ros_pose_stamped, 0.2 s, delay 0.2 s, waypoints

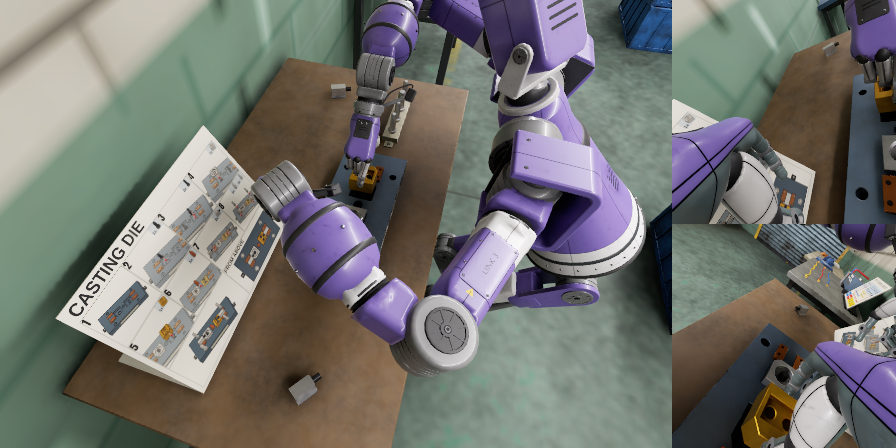R 383 85 102, 1 0 -100, -1 100 0, 33, tips 16 14 125, 15 78 125, 7 45 63, -10 43 56. L 492 281 153, 0 0 -100, -64 77 0, 21, tips 15 -22 124, 15 -72 125, 6 -44 74, -10 -40 66. Base. Camera 240 689 792, 19 -53 -82, -95 -32 -2
right_pose: {position: {x: 0.3826, y: 0.0852, z: 0.1023}, orientation: {x: -0.006, y: 1.000, z: 0.001, w: 0.005}}
right_gripper: {position: 0.0327}
right_thumb: {thumb_x: 0.0159, thumb_y: 0.0138, thumb_z: 0.1246}
right_index: {index_x: 0.0147, index_y: 0.0777, index_z: 0.1251}
right_middle: {middle_x: 0.0067, middle_y: 0.0452, middle_z: 0.0625}
right_ring: {ring_x: -0.0100, ring_y: 0.0428, ring_z: 0.0556}
left_pose: {position: {x: 0.4923, y: 0.2812, z: 0.1530}, orientation: {x: -0.341, y: 0.940, z: 0.001, w: 0.002}}
left_gripper: {position: 0.0207}
left_thumb: {thumb_x: 0.0149, thumb_y: -0.0220, thumb_z: 0.1240}
left_index: {index_x: 0.0150, index_y: -0.0717, index_z: 0.1251}
left_middle: {middle_x: 0.0064, middle_y: -0.0437, middle_z: 0.0745}
left_ring: {ring_x: -0.0098, ring_y: -0.0400, ring_z: 0.0663}
base: {forward: 0.0000, left: 0.0000, turn_left: 0.000}

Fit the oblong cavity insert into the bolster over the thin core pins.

right_pose: {position: {x: 0.3820, y: 0.0851, z: 0.0819}, orientation: {x: 0.001, y: 1.000, z: 0.001, w: 0.001}}
right_gripper: {position: 0.0167}
right_thumb: {thumb_x: 0.0177, thumb_y: 0.0567, thumb_z: 0.1106}
right_index: {index_x: 0.0212, index_y: 0.0334, index_z: 0.1083}
right_middle: {middle_x: 0.0067, middle_y: 0.0448, middle_z: 0.0629}
right_ring: {ring_x: -0.0100, ring_y: 0.0428, ring_z: 0.0555}
left_pose: {position: {x: 0.4913, y: 0.2805, z: 0.1536}, orientation: {x: -0.341, y: 0.940, z: 0.001, w: 0.002}}
left_gripper: {position: 0.0210}
left_thumb: {thumb_x: 0.0147, thumb_y: -0.0217, thumb_z: 0.1240}
left_index: {index_x: 0.0148, index_y: -0.0720, index_z: 0.1251}
left_middle: {middle_x: 0.0065, middle_y: -0.0439, middle_z: 0.0737}
left_ring: {ring_x: -0.0098, ring_y: -0.0401, ring_z: 0.0654}
base: {forward: 0.0001, left: 0.0000, turn_left: 0.000}
